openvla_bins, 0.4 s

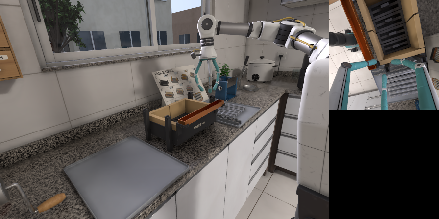R 218 -99 843, 11 94 31, 6 -32 95, 53, tips 0 -33 199, 28 16 199, -28 16 199. Base. Camera 421, -7 -93 -35

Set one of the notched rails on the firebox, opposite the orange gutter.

146 120 163 136 180 150 43 128 138 128 120 123 128 136 123 128 128 128 128
